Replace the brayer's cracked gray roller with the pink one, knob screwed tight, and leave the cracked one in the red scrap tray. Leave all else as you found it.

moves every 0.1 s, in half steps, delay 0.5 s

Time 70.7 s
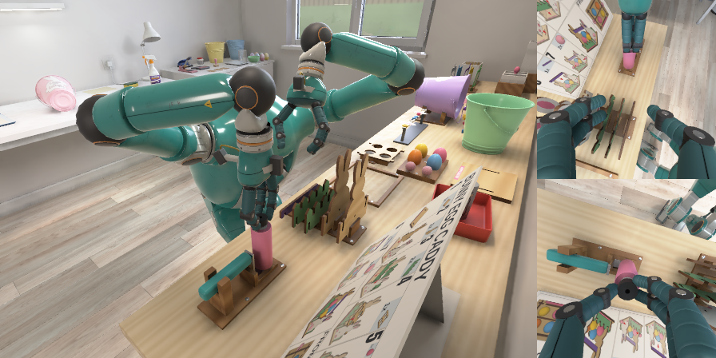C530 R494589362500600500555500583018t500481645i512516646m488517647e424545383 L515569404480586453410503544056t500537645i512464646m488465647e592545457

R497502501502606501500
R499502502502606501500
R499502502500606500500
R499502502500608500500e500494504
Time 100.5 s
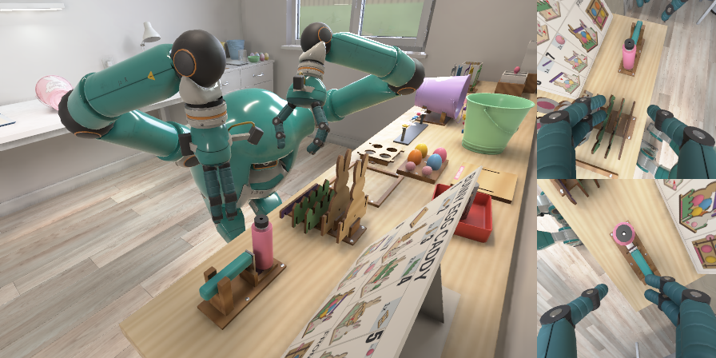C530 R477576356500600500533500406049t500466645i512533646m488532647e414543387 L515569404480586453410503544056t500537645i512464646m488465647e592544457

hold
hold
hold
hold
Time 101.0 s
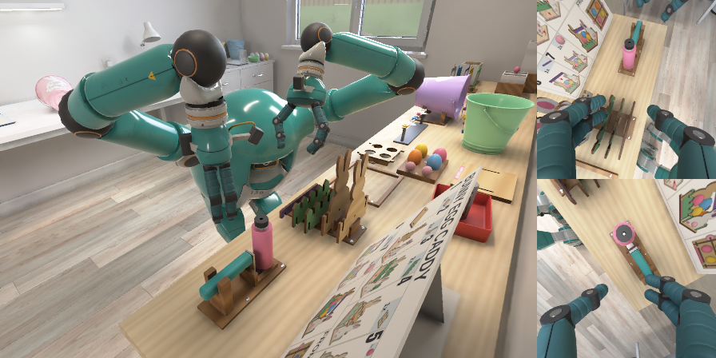C530 R477576356500600500533500406049t500466645i512533646m488532647e414543387 L515569404480586453410503544056t500537645i512464646m488465647e592544457

done
